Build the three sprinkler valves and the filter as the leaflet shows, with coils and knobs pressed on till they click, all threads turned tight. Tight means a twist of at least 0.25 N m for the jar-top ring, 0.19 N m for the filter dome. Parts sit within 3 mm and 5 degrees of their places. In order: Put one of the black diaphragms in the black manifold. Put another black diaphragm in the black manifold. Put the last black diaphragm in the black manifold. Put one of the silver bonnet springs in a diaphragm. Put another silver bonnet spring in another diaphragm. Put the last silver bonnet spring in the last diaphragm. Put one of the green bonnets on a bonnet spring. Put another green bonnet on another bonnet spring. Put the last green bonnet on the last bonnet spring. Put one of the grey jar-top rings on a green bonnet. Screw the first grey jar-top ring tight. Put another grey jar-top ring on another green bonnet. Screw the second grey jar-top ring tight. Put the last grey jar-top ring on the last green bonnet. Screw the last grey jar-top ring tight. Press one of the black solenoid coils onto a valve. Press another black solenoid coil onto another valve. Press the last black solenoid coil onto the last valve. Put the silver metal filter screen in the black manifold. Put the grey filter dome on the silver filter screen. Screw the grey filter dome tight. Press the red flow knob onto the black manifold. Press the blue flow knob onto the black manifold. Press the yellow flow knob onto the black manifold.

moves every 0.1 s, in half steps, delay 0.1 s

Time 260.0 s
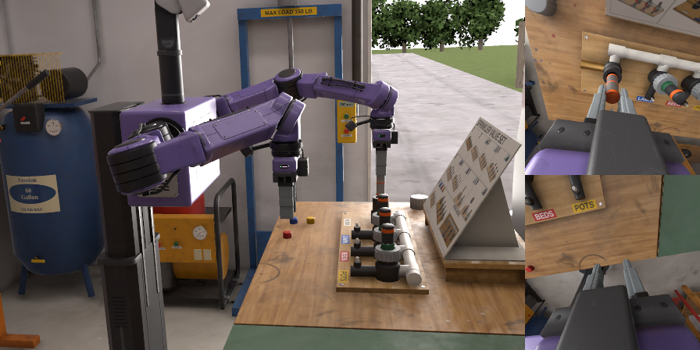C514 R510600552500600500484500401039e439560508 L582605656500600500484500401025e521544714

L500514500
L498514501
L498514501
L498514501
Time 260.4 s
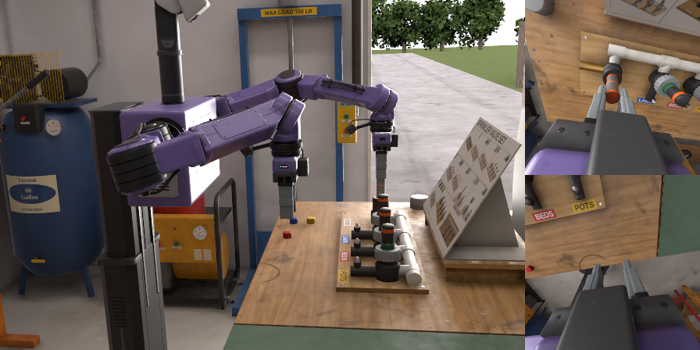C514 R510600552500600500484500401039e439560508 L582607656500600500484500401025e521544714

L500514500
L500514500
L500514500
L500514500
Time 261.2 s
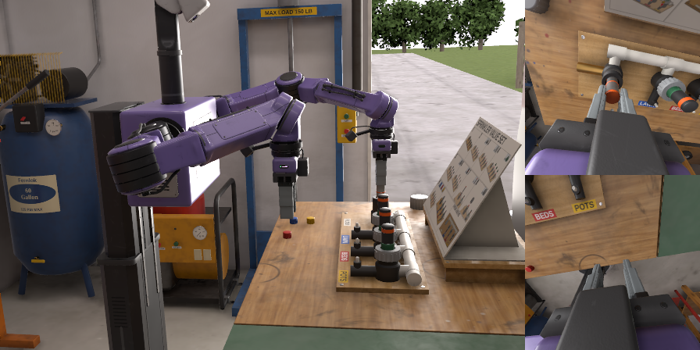C514 R510600552500600500484500401039e439560508 L582612656500600500484500401025e522546714

L498514501
L500514500
L500514500
L500514500e503514503
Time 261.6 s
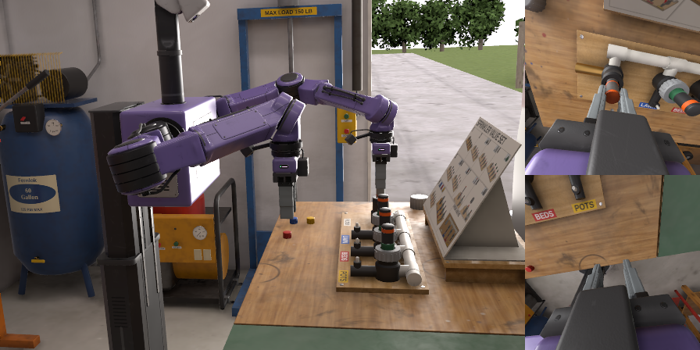C514 R510600552500600500484500401039e439560508 L581615656500600500484500401025e522547714

L500514500
L501512502
L501512502
L500514500
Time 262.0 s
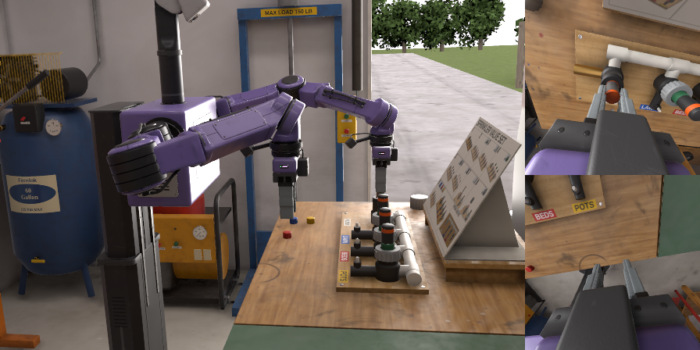C514 R510600552500600500484500401039e439560508 L582617656500600500484500401025e523549714

L500514500
L500514500
L500512500
L500514500
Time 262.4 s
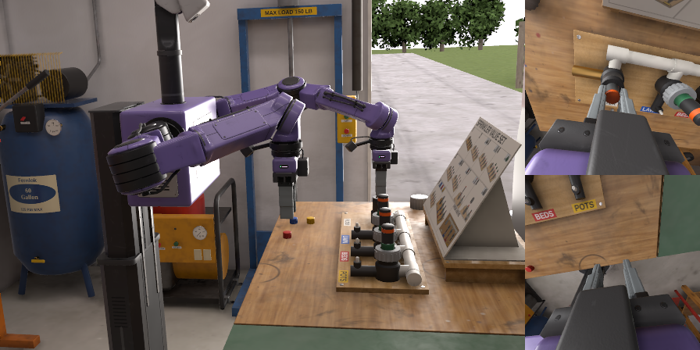C514 R510600552500600500484500401039e439560508 L582620656500600500484500401025e523550714

hold
hold
hold
L500502500502500499513
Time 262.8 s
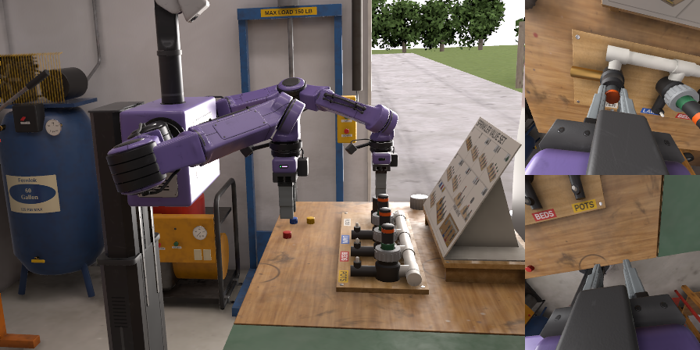C514 R510600552500600500484500401039e439560508 L582621656500600500484500401025e523551714

L500498500
L500482500
L501462504499500498500
L511440513497500492500
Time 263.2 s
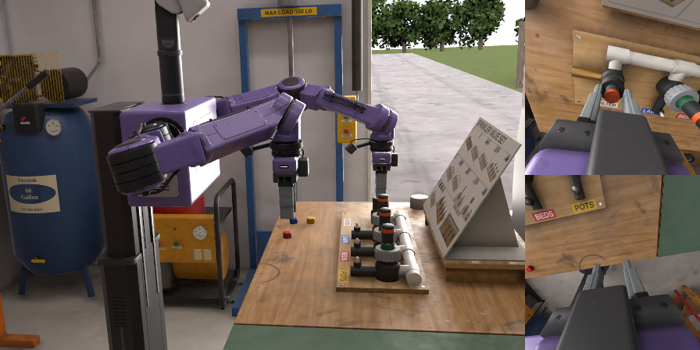C514 R510600552500600500484500401039e439560508 L582620656500600501484501401038e523550714

L527432529496500489540e488476527
L550452553496500482540e491492535
L568488574498500482514e494514538
L581524588497500480500
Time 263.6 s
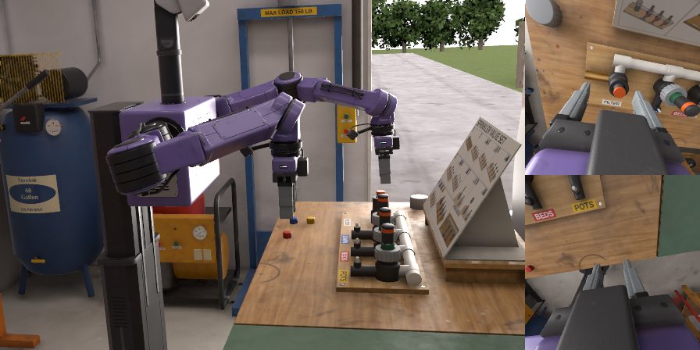C514 R509600552500600500484500401039e439560508 L587610662508600499484500401083e521546718

L584546592497500478500
L582560590496500476500
L579566587496500476500
L579566587496500476500
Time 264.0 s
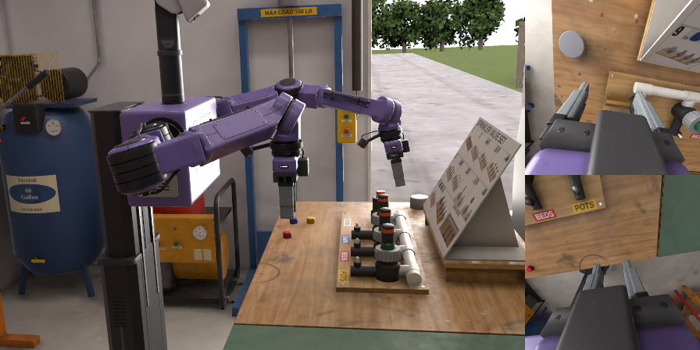C514 R510600552500600500484500401039e439560508 L602618678521598497484500401082e521552724

L578564585497500478500
L573556578497500478500e501548510
L564544569498500482500e503542501
L548528553499500484500e503532501
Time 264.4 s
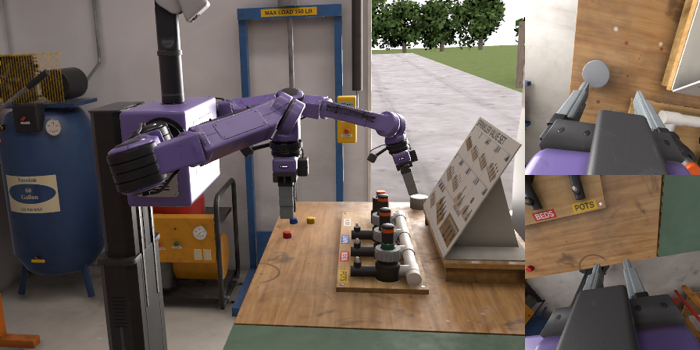C514 R510600552500600500484500401039e439560508 L615629693533594494484500401082e521560727

Re500500500 L536514538e501522497
L520506521
hold
L501502502499500498500
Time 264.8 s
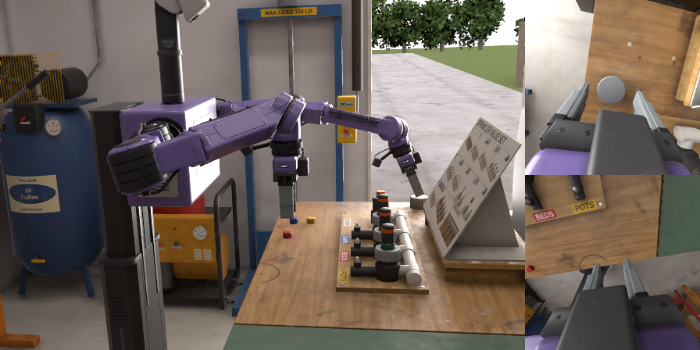C514 R510600552500600500484500401039e439560508 L621631699538592494484500401082e521564726

hold
hold
L502514499
L502528499
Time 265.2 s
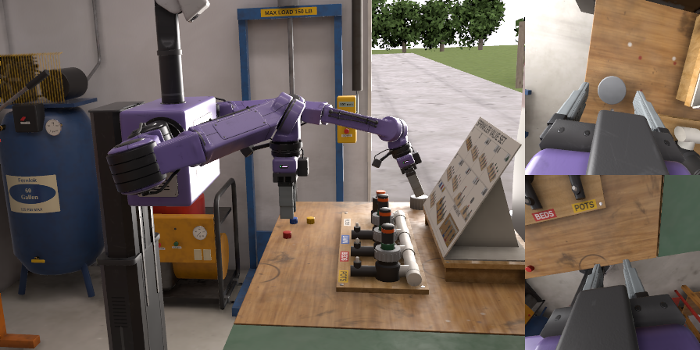C514 R510600552500600500484500401039e439560508 L621631699539592493484500401082e521565727

L501542497
L500542500
L500534500
L499524503
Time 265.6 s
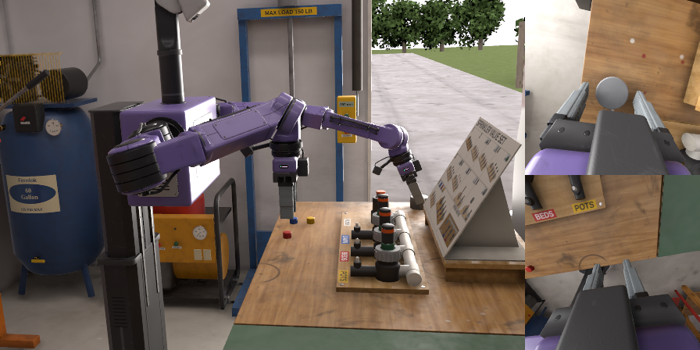C514 R510600552500600500484500401039e439560508 L622638699538592493484500401082e522567725

L500514500
hold
hold
L500500500500500500460
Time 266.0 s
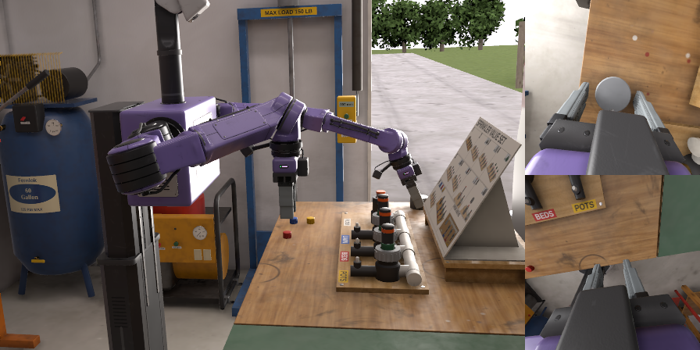C514 R510600552500600500484500401039e439560508 L622641699539592493484500401082e522569724

L500500500500500500460
L500500500500500500460
L500500500500500500490
L500500500500500500490
L500500500500500500490
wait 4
L497484499
L494470496
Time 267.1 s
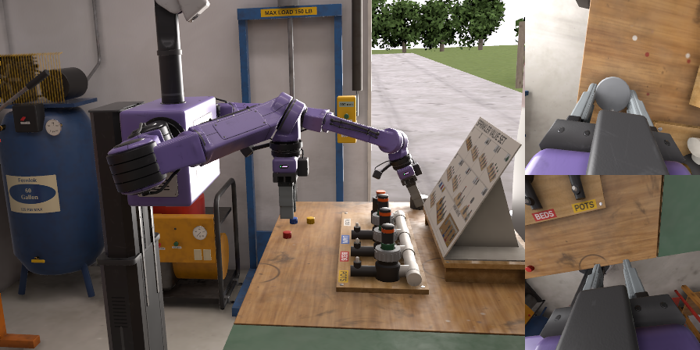C514 R510600552500600500484500401039e439560508 L622641699539592493484500401056e522569724

L483450482
L467440467
L450430447e485450537
L437430435e481450536
